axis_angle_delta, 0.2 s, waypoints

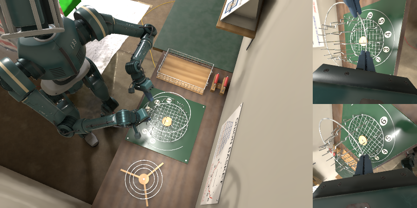R 530 109 183, 16 55 -82, -32 -76 -57, 2. L 459 205 181, 58 -1 -81, -81 -10 -58, 2. Base. Camera 830 -195 1297, -27 32 -91, 73 68 3

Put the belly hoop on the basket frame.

right position: 0.3 -0.3 -0.6; rotation: -0.66 -0.39 -0.64 0.7; gripper: 0.0
left position: 0.0 0.1 -0.6; rotation: 0.72 0.69 0.05 0.5; gripper: 0.0
base: 0.0 0.0 0.0
